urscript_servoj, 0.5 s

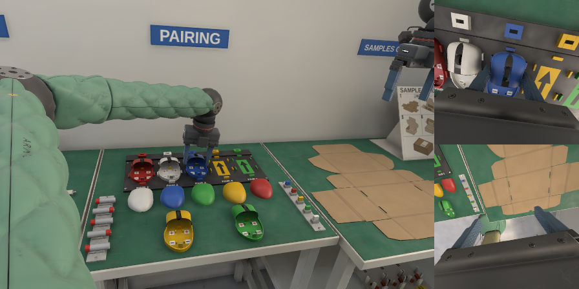R joints -16 126 25 111 124 -83 32, 644 -439 332, 0 0 -100, 0 -100 0, 110. L joints 98 22 -106 80 93 -82 53, 900 39 29, 4 12 -99, -8 -99 -12, 62. Torso joints 528. Base. Camera 123 217 494, 85 -27 -45, -26 -96 8
servoj([-0.2731, 2.2005, 0.4373, 1.9333, 2.1660, -1.4431, 0.5509]) # right
rq_move(0) # right
servoj([1.7098, 0.3753, -1.8515, 1.4037, 1.6305, -1.4375, 0.9253]) # left
rq_move(112) # left
set_torso([0.528])
set_base([0.000, 0.000, 0.0000])

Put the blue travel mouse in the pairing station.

servoj([1.6721, 0.4071, -1.8063, 1.3915, 1.6817, -1.4018, 0.8783]) # left
rq_move(124) # left
